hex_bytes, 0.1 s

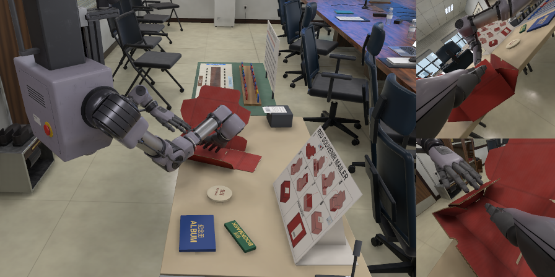R -17 851 1424, -55 80 -25, -8 25 97, 29, tips 56 104 74, 30 143 97, 5 153 102, -20 146 96, -45 124 83. L -171 822 1554, 19 98 -8, -91 20 36, 31, tips 56 -104 75, 30 -144 97, 5 -155 99, -20 -145 98, -43 -118 90. Base. Camera 1664, 1 47 88, 100 -1 0

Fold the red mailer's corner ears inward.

800800800800800800B238008008008008008008008008008008008008008008007FD7FA804800800800AFD800800800800800800800800800800800800800800800800800800
